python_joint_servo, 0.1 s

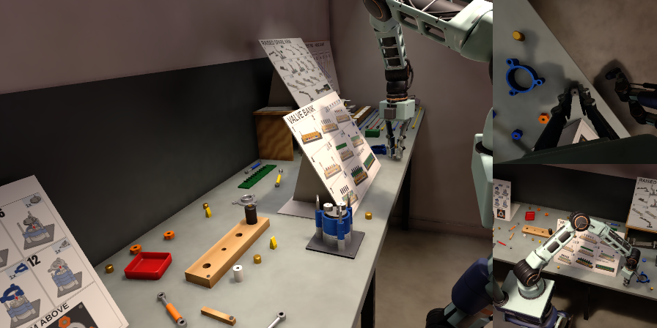R joints 34 59 -43 89 48 52 20, 292 -487 31, 0 0 -100, -92 40 0, 16. Torso joints 392. Base. Camera 167 706 411, 50 -80 -31, -86 -49 -12
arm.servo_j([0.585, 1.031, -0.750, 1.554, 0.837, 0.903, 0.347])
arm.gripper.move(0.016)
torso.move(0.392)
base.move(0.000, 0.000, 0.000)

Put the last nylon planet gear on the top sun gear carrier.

arm.servo_j([0.550, 0.961, -0.789, 1.582, 0.798, 0.947, 0.346])
arm.gripper.move(0.000)
